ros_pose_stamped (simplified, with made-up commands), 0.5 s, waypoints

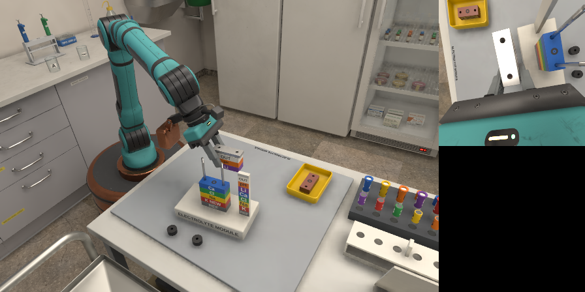R 885 60 130, 39 25 -89, 54 -84 0, 30. Camera 1478 -254 649, -72 38 -58, 50 86 -7
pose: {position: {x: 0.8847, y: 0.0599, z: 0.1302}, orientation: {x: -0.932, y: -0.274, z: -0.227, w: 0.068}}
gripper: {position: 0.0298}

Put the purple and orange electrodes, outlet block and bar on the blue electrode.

pose: {position: {x: 0.9213, y: 0.0070, z: 0.2257}, orientation: {x: -0.930, y: -0.278, z: -0.232, w: 0.067}}
gripper: {position: 0.0000}
